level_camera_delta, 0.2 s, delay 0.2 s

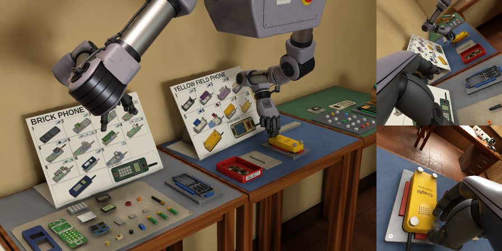R 311 707 1714, 0 100 0, 27 1 -96, 22, tips 15 28 124, 22 65 125, 5 65 125, -11 40 66, -27 38 60. L -223 479 1300, 14 99 11, -64 17 -75, 96, tips 15 12 123, 26 -105 124, 5 -106 125, -16 -106 122, -40 -102 103. Base. Camera 767, -1 36 93, 100 3 0

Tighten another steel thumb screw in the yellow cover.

R500503499500500500489t499506500i500494500m500493500r500500499l500500500 L500500500t500500500m500500500
